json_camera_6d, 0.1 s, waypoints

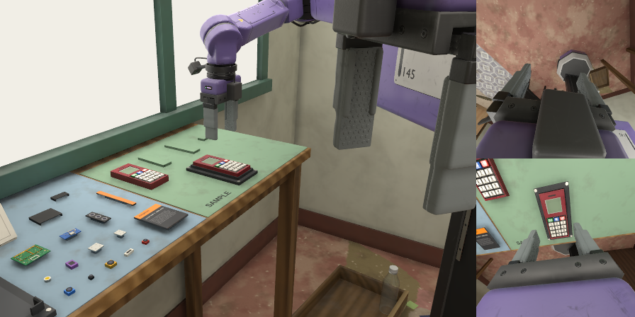R -39 -67 1031, -1 93 37, 54 -31 79, 68. L 103 -2 290, -1 93 37, -29 -36 89, 94. Base. Camera 432, 1 -93 -37
{"right": {"position": [-0.039, -0.067, 1.031], "rotation": [-0.844, -0.210, 0.493, 0.536, -0.308, 0.786], "gripper": 0.068}, "left": {"position": [0.103, -0.002, 0.290], "rotation": [-0.956, 0.104, -0.273, -0.292, -0.360, 0.886], "gripper": 0.094}, "base": [0.000, 0.000, 0.000]}

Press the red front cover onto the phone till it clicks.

{"right": {"position": [-0.036, -0.078, 1.027], "rotation": [-0.839, -0.209, 0.502, 0.544, -0.309, 0.780], "gripper": 0.068}, "left": {"position": [0.102, -0.001, 0.291], "rotation": [-0.956, 0.103, -0.273, -0.292, -0.359, 0.886], "gripper": 0.094}, "base": [0.000, 0.000, 0.000]}
